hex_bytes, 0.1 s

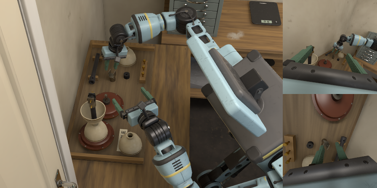R -135 1391 1373, -21 98 -1, -91 -20 -36, 36. L -36 1157 987, -49 9 87, 87 1 49, 110. Base. Camera 1523, 1 76 65, 100 -1 0

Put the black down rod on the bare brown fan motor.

6FA83D88F7D67F48F1AB6800800800800800800000800800800
